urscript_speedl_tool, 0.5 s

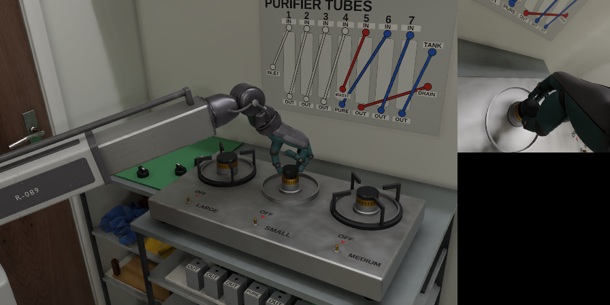R 123 561 1048, -1 100 0, 98 1 19, 36, tips 14 18 122, 24 68 123, 6 69 123, -8 29 64, -17 31 56. Base. Camera 706, -3 44 90, 100 7 0

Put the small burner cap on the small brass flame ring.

speedl(in_tool([-0.001, 0.000, 0.019, 0.00, 0.00, 0.00]), a=5)
rq_move(196)
set_thumb([0.000, 0.000, 0.000])
set_index([0.000, 0.000, 0.000])
set_middle([0.000, 0.000, 0.000])
set_ring([0.000, 0.000, 0.000])
set_little([0.000, 0.000, 0.000])
set_base([0.000, 0.000, 0.000])
